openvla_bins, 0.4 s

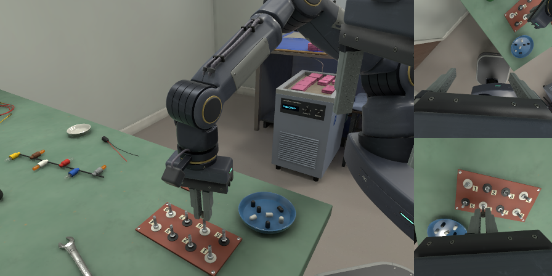R -8 143 560, 5 88 48, -95 -11 30, 9. L 176 -14 299, 5 88 48, -17 -46 87, 110. Camera 453, -5 -88 -48

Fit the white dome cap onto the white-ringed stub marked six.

127 130 129 128 128 128 0 128 128 128 128 128 128 255
